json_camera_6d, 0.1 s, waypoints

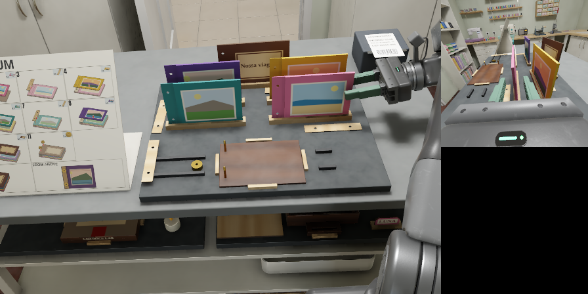R 288 -132 971, -97 18 18, 1 -69 73, 38. Base. Camera 1586, -8 -72 -69
{"arm": {"position": [0.288, -0.132, 0.971], "rotation": [-0.255, -0.705, -0.662, 0.011, -0.687, 0.727], "gripper": 0.038}, "base": [0.000, 0.000, 0.000]}

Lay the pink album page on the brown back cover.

{"arm": {"position": [0.288, -0.132, 0.971], "rotation": [-0.250, -0.701, -0.668, 0.010, -0.692, 0.722], "gripper": 0.000}, "base": [0.000, 0.000, -0.001]}
